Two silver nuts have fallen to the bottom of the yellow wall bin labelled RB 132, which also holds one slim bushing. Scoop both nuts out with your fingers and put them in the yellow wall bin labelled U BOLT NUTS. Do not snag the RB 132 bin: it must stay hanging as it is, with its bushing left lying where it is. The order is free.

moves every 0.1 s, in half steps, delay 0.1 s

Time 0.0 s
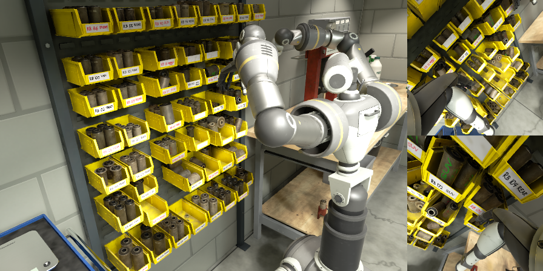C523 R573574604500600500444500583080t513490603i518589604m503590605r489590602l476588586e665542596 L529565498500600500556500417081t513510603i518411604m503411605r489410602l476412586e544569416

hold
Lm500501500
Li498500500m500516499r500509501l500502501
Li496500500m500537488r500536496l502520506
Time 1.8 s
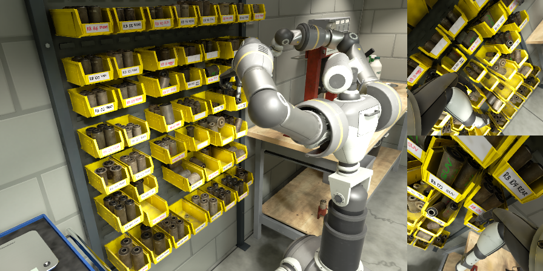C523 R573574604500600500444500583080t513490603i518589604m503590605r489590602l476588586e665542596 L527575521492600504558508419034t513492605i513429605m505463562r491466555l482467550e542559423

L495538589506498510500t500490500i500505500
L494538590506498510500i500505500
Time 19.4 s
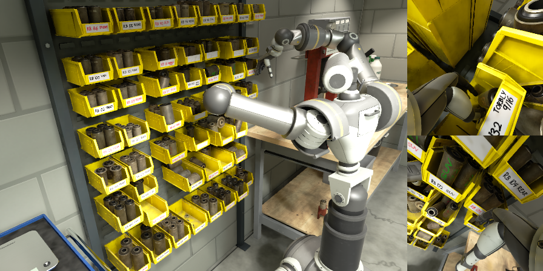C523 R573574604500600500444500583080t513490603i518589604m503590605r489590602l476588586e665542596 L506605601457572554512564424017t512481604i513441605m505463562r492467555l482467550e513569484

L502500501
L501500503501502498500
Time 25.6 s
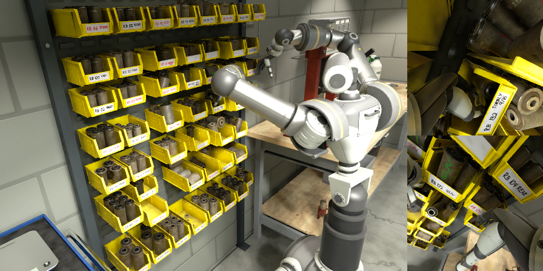C523 R573574604500600500444500583080t513490603i518589604m503590605r489590602l476588586e665542596 L507607593458591495554521418010t513477604i513446605m506463555r492467549l482467545e520559499

L504498502505498494500
hold
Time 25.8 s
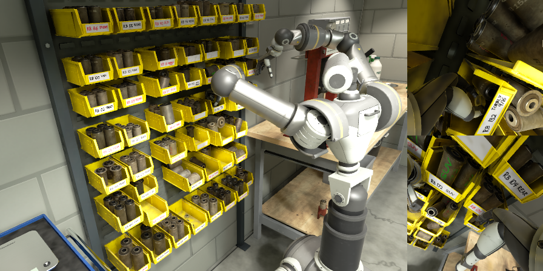C523 R573574604500600500444500583080t513490603i518589604m503590605r489590602l476588586e665542596 L508607593460592497555521419010t513477604i513446605m506463553r492466548l482466544e520559499

L501500503502498496500i502511497m500499499r500499499l500499499
L503500504503498495500
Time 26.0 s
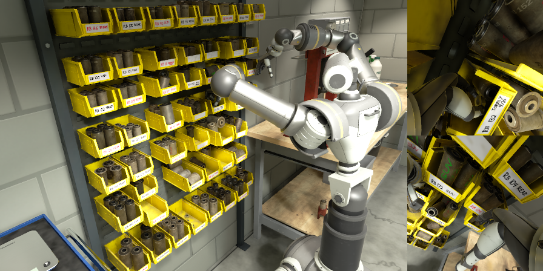C523 R573574603500600500444500583080t513490603i518589604m503590605r489590602l476588586e665542596 L508607593462592497556521420010t513477604i513446605m506463553r492466548l482466544e520559499

hold
L502500501502500496500
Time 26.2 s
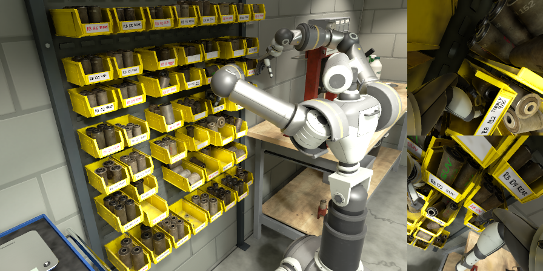C523 R573574604500600500444500583080t513490603i518589604m503590605r489590602l476588586e665542596 L508607594464593498557520421010t512476604i513446605m506462552r492465547l482465543e520559499

L501500503503498495500
L501500503503498495500
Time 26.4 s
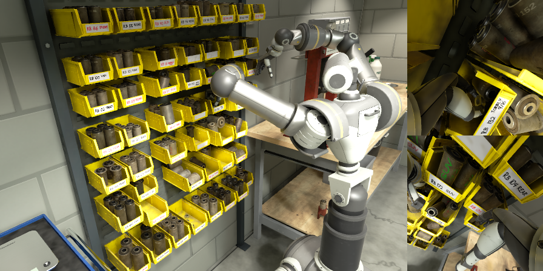C523 R573574604500600500444500583080t513490603i518589604m503590605r489590602l476588586e665542596 L508607594465594498557520421010t512476604i513446605m506462552r492465547l482465543e519559499

L503500504502500496500
L502498501502500496500
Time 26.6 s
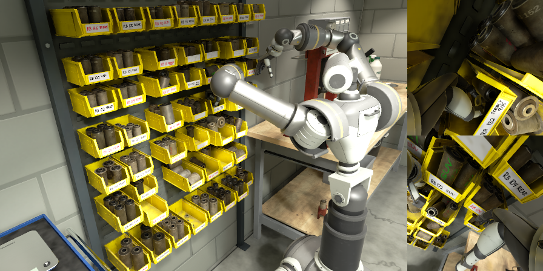C523 R573574604500600500444500583080t513490603i518589604m503590605r489590602l476588586e665542596 L509607594467594499559520421010t512476604i513446605m506462552r492465547l482465543e519560499

L502498501503498495500
hold
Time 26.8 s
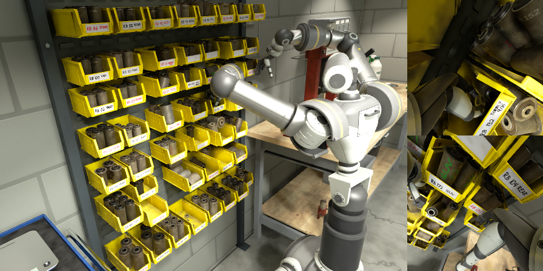C523 R573574604500600500444500583080t513490603i518589604m503590605r489590602l476588586e665542596 L509607594468595500559519421010t512476604i513446605m506462552r492465547l482465543e519560498

hold
hold
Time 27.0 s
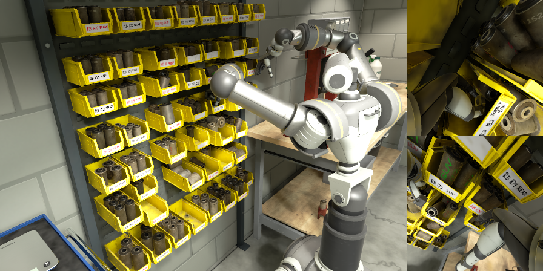C523 R573574604500600500444500583080t513490603i518589604m503590605r489590602l476588586e665542596 L509607594470595500560519422010t512476604i513446605m506462552r492465547l482465543e519560498

L500500500499500502500
L498500499498502504500
L498500499498502504500t502488497r500499500
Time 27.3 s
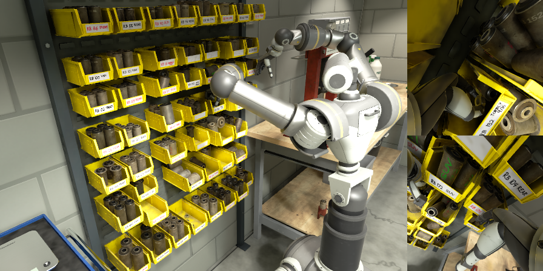C523 R573574604500600500444500583080t513490603i518589604m503590605r489590602l476588586e665542596 L509607594469595500560519422010t512476604i513446605m506462552r492465547l482465543e519560499

hold
L500500500499500502500
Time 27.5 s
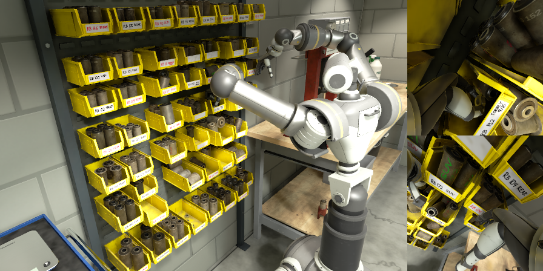C523 R573574604500600500444500583080t513490603i518589604m503590605r489590602l476588586e665542596 L509607594468595499559520421010t512476604i513446605m506462552r492465547l482465543e519560498

hold
hold
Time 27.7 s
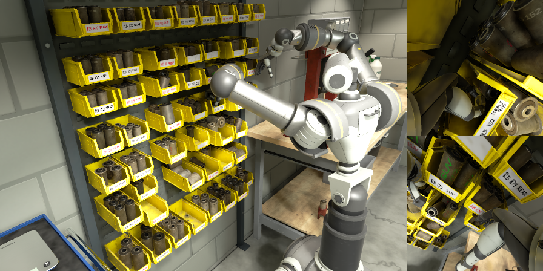C523 R573574604500600500444500583080t513490603i518589604m503590605r489590602l476588586e665542596 L509607594467595499559520421010t513476604i513446605m506462552r492464547l482465543e519560499

L500490496507506508500
L500480491514512513500
